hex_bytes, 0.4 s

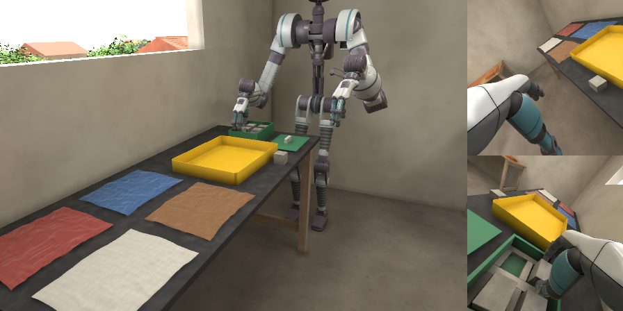R 28 488 1782, -4 100 -4, -46 -5 -89, 45, tips 22 25 153, 30 91 154, 6 91 155. L 453 352 1390, 0 100 0, 53 0 85, 119, tips 21 13 152, 30 -130 154, 6 -130 154. Base. Camera 565, -1 35 94, 100 3 0

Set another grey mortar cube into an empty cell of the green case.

8058097F38008008009B57F27388258018868177FE854815800800800800800800000800800800800800800800800800800800800
